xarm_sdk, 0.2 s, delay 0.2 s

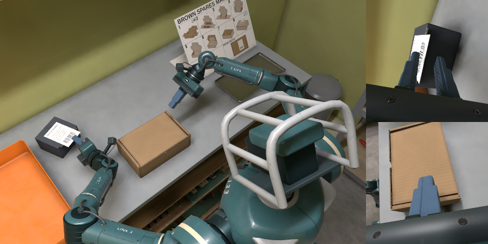R 553 -112 168, 3 76 -65, 100 -3 1, 0. L 707 227 75, 98 5 -21, -20 -10 -97, 24. Base. Camera -105 413 1131, 46 -41 -79, -65 -76 1
right.set_servo_cartesian([552.7, -112.4, 167.8, 178.8, -49.4, 89.1])
right.set_gripper_position(0)
left.set_servo_cartesian([706.7, 226.6, 75.3, -102.1, -4.9, -85.7])
left.set_gripper_position(183)
base.move(0.0, 0.0, 0.0)

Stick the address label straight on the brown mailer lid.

right.set_servo_cartesian([552.8, -112.1, 167.6, 178.7, -49.4, 89.1])
left.set_servo_cartesian([728.0, 235.6, 72.0, -101.4, -4.9, -85.8])
left.set_gripper_position(0)
base.move(-0.1, 0.0, 0.0)
